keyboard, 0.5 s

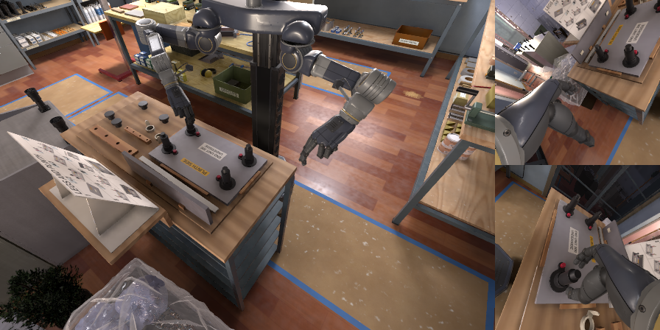R -289 635 856, -1 100 -2, 56 -1 -83, 51, tips 15 13 124, 24 80 126, 6 79 125, -10 40 62, -22 39 55. L 202 537 518, 0 100 0, 92 0 40, 96, tips 15 12 123, 23 -106 124, 6 -106 125, -10 -40 66, -22 -39 60. Base. Camera 1605, -3 75 67, 100 4 0

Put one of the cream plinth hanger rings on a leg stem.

R> a23 r34 w5 e13 z3 ring 0 -1 2 little 0 0 3
